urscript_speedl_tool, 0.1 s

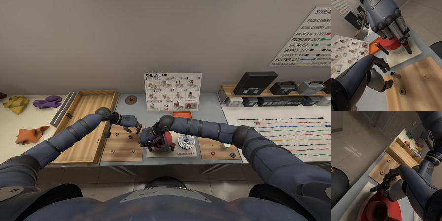R -96 638 224, 0 100 0, -99 0 -10, 22, tips 15 29 124, 24 66 125, 7 66 125, -10 40 61, -21 39 55. L -202 663 319, 0 100 0, -98 0 -18, 29, tips 15 -24 124, 24 -69 125, 7 -69 125, -10 -40 66, -21 -39 60. Base. Head 0 54. Camera 1626, 0 81 58, 100 0 0

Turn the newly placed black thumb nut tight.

speedl(in_tool([0.000, 0.000, 0.000, 0.02, 0.02, 1.96]), a=5) # right
rq_move(238) # right
set_thumb([0.000, 0.000, 0.000]) # right
set_index([0.000, 0.000, 0.000]) # right
set_middle([0.000, 0.000, 0.000]) # right
set_ring([0.000, 0.000, 0.000]) # right
set_little([-0.002, 0.001, -0.012]) # right
speedl(in_tool([0.000, 0.000, 0.000, 0.00, 0.00, 0.00]), a=5) # left
rq_move(177) # left
set_thumb([0.000, 0.000, 0.000]) # left
set_index([0.000, 0.000, 0.000]) # left
set_middle([0.000, 0.000, 0.000]) # left
set_ring([0.000, 0.000, 0.000]) # left
set_little([0.000, 0.000, 0.000]) # left
set_base([0.000, 0.000, 0.00])
set_head([0.00, 0.00])
